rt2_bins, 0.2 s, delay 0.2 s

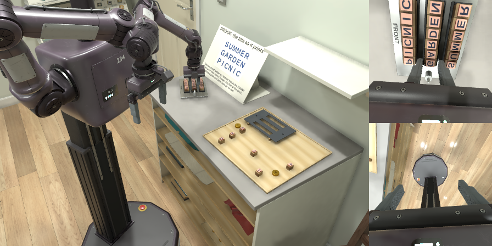R 306 -29 426, 0 0 -100, 0 -100 0, 110. L -12 648 42, 0 0 -100, 78 63 0, 30. Base. Camera 887 -610 1004, -48 62 -62, 81 59 -4

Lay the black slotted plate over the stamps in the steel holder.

0 128 128 128 128 128 128 0 144 119 132 128 128 133 186 128 128 128
